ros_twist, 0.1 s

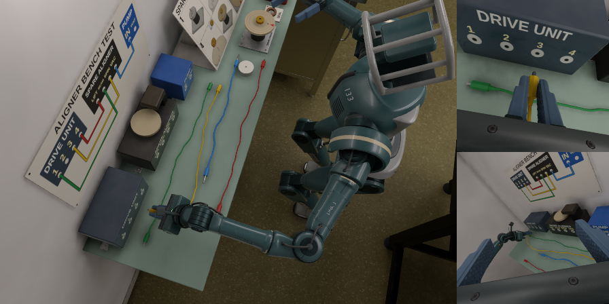R 372 -64 398, 62 77 -13, 68 -62 -39, 110. L 591 546 69, 77 0 -64, 0 -100 -1, 13. Base. Camera 312 725 1229, 10 -36 -93, -95 -30 2

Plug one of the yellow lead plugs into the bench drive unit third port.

right_twist: {linear: {x: 0.000, y: 0.000, z: 0.000}, angular: {x: 0.00, y: 0.00, z: 0.00}}
right_gripper: {position: 0.110}
left_twist: {linear: {x: 0.043, y: -0.004, z: -0.040}, angular: {x: 0.00, y: -0.03, z: -0.09}}
left_gripper: {position: 0.000}
cmd_vel: {linear: {x: 0.000, y: 0.000}, angular: {z: 0.00}}
